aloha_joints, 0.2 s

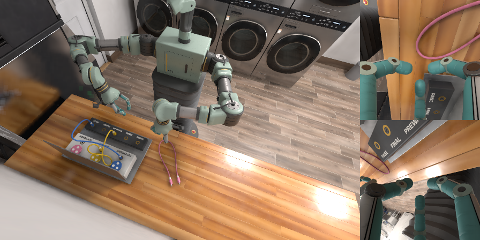R joints 95 64 -89 120 -90 76 6, 426 -196 111, 6 54 -84, -90 -33 -28, 28, tips 0 -22 146, 19 11 146, -19 11 147. L joints 100 22 -96 102 -114 104 83, 471 55 79, 0 0 -100, 81 59 0, 28, tips 0 22 132, 19 -11 132, -19 -11 132. Torso joints 478. Base. Camera 832 208 866, -52 -11 -85, -32 94 8
[1.742, 0.379, -1.671, 1.781, -1.997, 1.816, 1.447, 0.20, 0.000, 0.022, 0.132, 0.019, -0.011, 0.132, -0.019, -0.011, 0.132, 1.656, 1.125, -1.553, 2.087, -1.577, 1.333, 0.103, 0.20, 0.000, -0.022, 0.146, 0.019, 0.011, 0.146, -0.019, 0.011, 0.147, 0.478, 0.000, 0.000, 0.000]

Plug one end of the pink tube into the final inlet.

[1.712, 0.379, -1.681, 1.788, -2.019, 1.794, 1.464, 0.20, 0.000, 0.022, 0.132, 0.019, -0.011, 0.132, -0.019, -0.011, 0.133, 1.656, 1.125, -1.553, 2.087, -1.577, 1.333, 0.103, 0.20, 0.000, -0.022, 0.147, 0.019, 0.011, 0.146, -0.019, 0.011, 0.147, 0.478, 0.000, 0.000, 0.000]
